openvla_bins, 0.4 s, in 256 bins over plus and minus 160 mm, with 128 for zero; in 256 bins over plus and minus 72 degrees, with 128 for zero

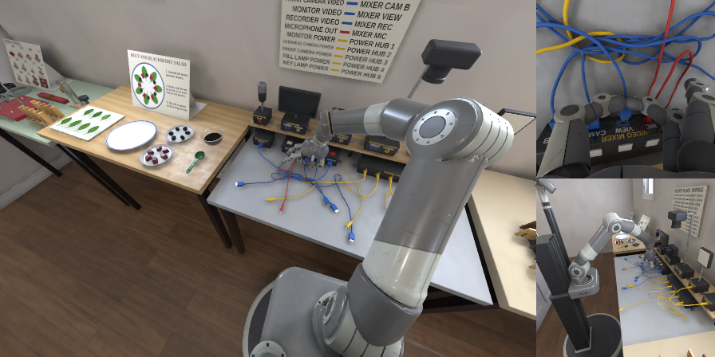R 182 -70 911, -16 47 87, -92 -39 4, 0, tips 0 -11 158, 30 103 173, 0 9 161, -30 97 175. Base. Head 16 52. Camera 701, 0 -62 -79

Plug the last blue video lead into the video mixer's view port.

131 125 130 128 123 135 1 128 128 128 128 127 128 128 128 128 128 127 128 128 128 128 128 128
